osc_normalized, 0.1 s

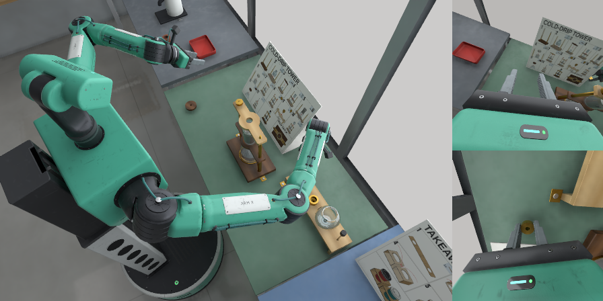R 726 -249 28, 0 0 -100, -100 -1 0, 27. L 546 264 350, 77 -2 -64, -2 -100 1, 46. Base. Camera 122 -582 1215, 25 43 -87, 79 -61 -8

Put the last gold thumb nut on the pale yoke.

[0.005, -0.001, 0.054, 0.000, 0.000, 0.000, 0.67, 0.000, 0.000, 0.000, 0.000, 0.000, 0.000, 0.17, 0.000, 0.000, 0.000]
